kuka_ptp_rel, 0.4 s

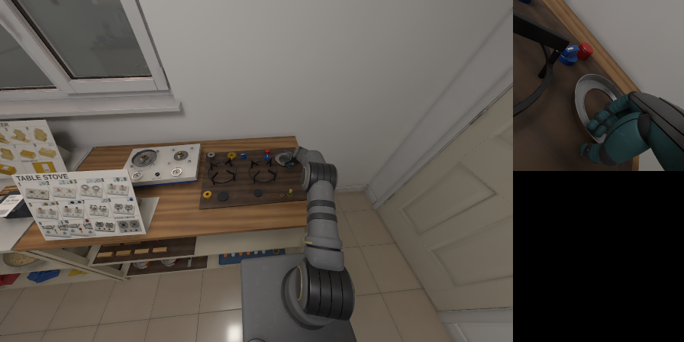R joints 14 68 2 59 20 18 -31, 677 -101 24, 0 0 -100, 100 0 0, 18, tips 12 24 105, 20 55 105, 6 54 105. Torso joints 585. Base. Head -6 49. Camera 18 151 755, 66 -7 -75, -10 -100 0

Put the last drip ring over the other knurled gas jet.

PTP_REL {A1 -0.15, A2 0.00, A3 -0.13, A4 -0.14, A5 0.00, A6 0.12, A7 0.17}
GRIP(6.1)
SET_thumb({thumb_x -0.1, thumb_y 7.8, thumb_z 0.0})
SET_index({index_x 0.1, index_y -5.7, index_z 0.0})
SET_middle({middle_x 0.0, middle_y -6.8, middle_z -0.1})
